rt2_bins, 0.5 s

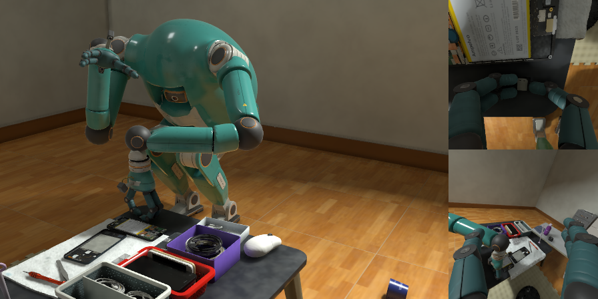R 537 72 410, 61 78 -12, 77 -55 34, 126, tips 0 -75 146, 12 74 147, -12 74 147. L 578 211 0, 0 1 -100, -7 -100 -1, 17, tips 0 17 130, 12 -16 131, -12 -17 130. Camera 1520 1090 610, -80 -52 -30, -54 84 1

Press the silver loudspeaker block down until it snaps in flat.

0 128 128 128 128 128 128 0 128 128 128 128 128 128 128 128 128 128 128 128 128 128 128 230 128 127 126 128 128 127 128 128 128
